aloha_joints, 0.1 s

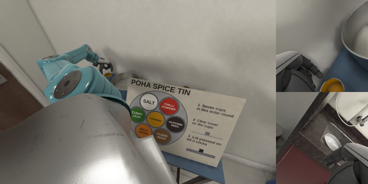R joints 7 94 -13 120 49 -73 88, 415 -500 1000, 0 -1 -100, 67 -74 0, 96, tips 15 -12 123, 21 106 124, 4 106 125. L joints 122 121 -119 52 111 -50 -50, 132 804 909, 0 0 -100, -89 -46 0, 48, tips 15 -4 124, 15 -89 125, 6 -44 74. Torso joints 340. Base. Head 68 45. Camera 87 75 1398, 26 66 -71, 93 -37 0
[2.132, 2.111, -2.073, 0.909, 1.941, -0.874, -0.880, 0.50, 0.015, -0.004, 0.124, 0.015, -0.089, 0.125, 0.006, -0.044, 0.074, 0.128, 1.640, -0.231, 2.097, 0.861, -1.279, 1.531, 1.00, 0.015, -0.012, 0.123, 0.021, 0.106, 0.124, 0.004, 0.106, 0.125, 0.340, 0.000, 0.000, 0.000, 1.188, 0.786]

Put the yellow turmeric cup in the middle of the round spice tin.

[2.204, 2.105, -2.140, 0.860, 1.950, -0.862, -0.923, 0.49, 0.015, -0.004, 0.124, 0.015, -0.090, 0.125, 0.006, -0.044, 0.074, 0.128, 1.641, -0.233, 2.097, 0.861, -1.277, 1.532, 1.00, 0.015, -0.012, 0.123, 0.021, 0.106, 0.124, 0.004, 0.106, 0.125, 0.340, 0.000, 0.000, 0.000, 1.188, 0.786]
